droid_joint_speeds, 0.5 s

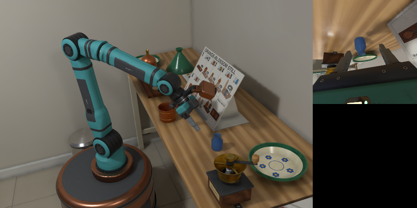R joints 40 -12 119 3 33 -5, 525 -386 97, 51 -39 -76, 61 79 0, 76. Camera 236 -1487 872, 8 86 -50, 99 -14 -9

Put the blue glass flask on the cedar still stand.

[0.02, 0.10, -0.03, -0.06, -0.05, 0.10, 0.31]
